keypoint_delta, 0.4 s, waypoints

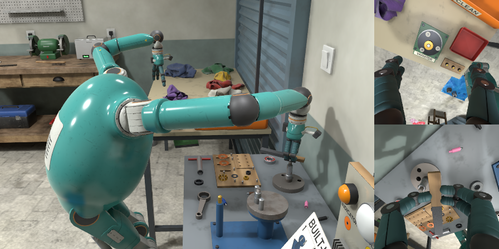R 368 585 1065, 0 100 3, -51 3 -86, 14, tips 0 -17 130, 12 14 130, -12 14 131. L -162 472 1776, 1 100 0, 38 -1 -93, 126, tips 0 75 145, 12 -74 147, -12 -74 147. Base. Camera 726, -1 38 92, 100 2 0

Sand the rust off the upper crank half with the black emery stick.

R514508472499500476498499518t500517490i500485491m500485492 L500501500499500500500500500 B500500500
